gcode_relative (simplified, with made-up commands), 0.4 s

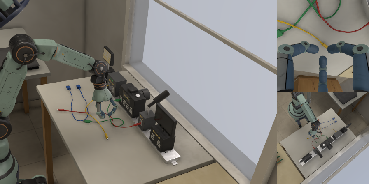R 471 -45 82, 13 -28 -95, 29 -91 31, 22, tips 0 -19 133, 17 10 133, -16 9 133. Base. Camera 25 -1316 1071, 37 77 -53, 92 -38 10

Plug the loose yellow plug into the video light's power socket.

G91 G1 X-15.3 Y-28.9 Z-20.1 A-3.5 B0.4 C-17.5 S21.7
